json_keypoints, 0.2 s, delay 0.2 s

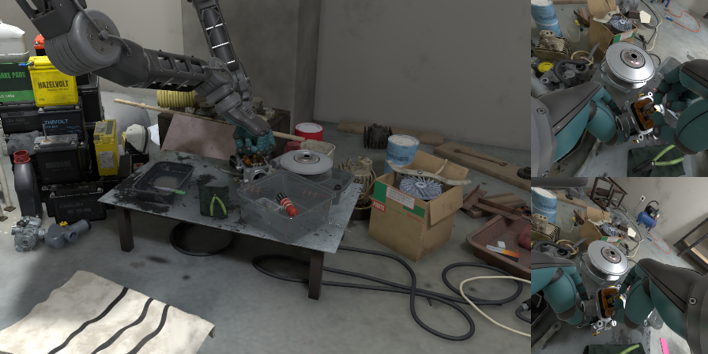R 488 13 101, 1 0 -100, 94 -35 1, 4, tips 17 33 107, 18 61 108, 7 43 74, -10 41 66. L 477 66 58, -28 -69 -66, -89 -8 46, 18, tips 15 -24 124, 15 -69 125, 7 -43 68, -10 -42 61. Base. Camera 459 -1126 639, 4 89 -46, 100 -4 2
{"right": {"points": [487.5, 12.8, 220.8, 476.9, 16.9, 100.8, 499.5, 8.5, 100.9], "thumb": [17.5, 33.0, 106.7], "index": [17.9, 60.8, 108.1], "middle": [6.6, 43.4, 73.7], "ring": [-9.8, 40.6, 65.8]}, "left": {"points": [510.9, 149.0, 137.7, 460.7, 64.1, 66.8, 494.0, 67.1, 49.7], "thumb": [15.3, -23.5, 124.1], "index": [15.3, -68.9, 125.3], "middle": [6.8, -43.3, 68.3], "ring": [-10.0, -41.6, 60.9]}, "base": [0.0, 0.0, 0.000]}

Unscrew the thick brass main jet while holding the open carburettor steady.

{"right": {"points": [486.9, 11.8, 220.4, 478.0, 15.2, 100.4, 496.8, 8.2, 100.4], "thumb": [17.5, 37.0, 106.7], "index": [18.9, 55.8, 108.1], "middle": [6.6, 43.5, 73.9], "ring": [-9.8, 40.3, 65.4]}, "left": {"points": [510.5, 148.1, 137.3, 466.9, 63.8, 63.0, 487.1, 65.5, 52.6], "thumb": [14.1, -27.8, 123.4], "index": [15.8, -65.8, 124.5], "middle": [6.7, -43.3, 68.2], "ring": [-9.9, -41.6, 60.8]}}
